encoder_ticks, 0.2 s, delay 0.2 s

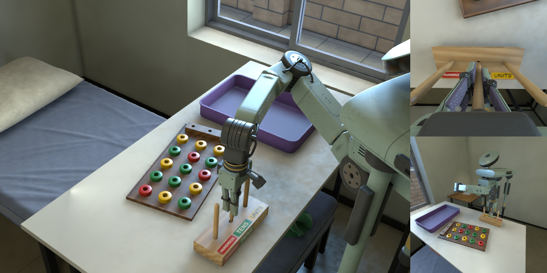R joints 4 110 -76 128 -66 89 -78, 382 319 105, 0 -1 -100, 40 -92 1, 11. Torso joints 578. Base. Camera -377 884 1065, 67 -42 -61, -51 -86 2
2099,3294,1184,3501,1297,3061,1157,11,578,0,0,2048

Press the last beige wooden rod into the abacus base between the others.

2094,3291,1178,3496,1290,3056,1155,0,577,0,0,2048
